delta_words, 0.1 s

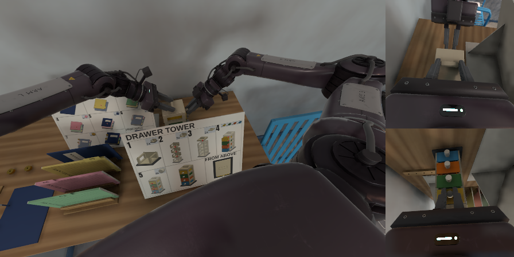R -18 490 434, -65 74 -15, 22 0 -98, 14. L -91 440 417, 75 64 17, 23 0 -97, 43. Base. Camera 648, 0 83 56, 100 0 0

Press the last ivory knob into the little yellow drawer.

R right 6 down 1 away 1 tipaway 0 close 14 L down 5 tipaway 0 close 10
